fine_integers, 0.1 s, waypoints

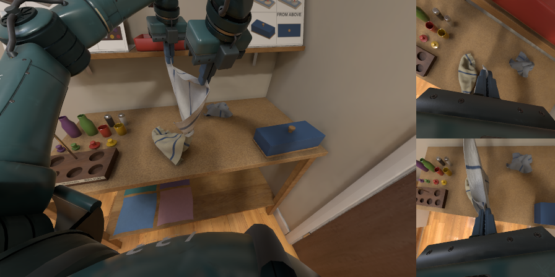R 440 150 396, 36 42 -83, 76 -66 0, 2. L 607 348 392, 24 28 -93, 75 -66 0, 2. Base. Head 19 41. Camera 109 27 511, 71 24 -66, 32 -95 0
43982,15008,39555,-25407,-11586,-7710,192,60669,34752,39237,-26806,-12060,-5129,188,0,0,0,3304,7220

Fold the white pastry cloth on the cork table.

43237,13960,40285,-25850,-10749,-8058,22,61326,32313,39927,-27330,-11180,-5346,10,0,-6,-3,3158,7220
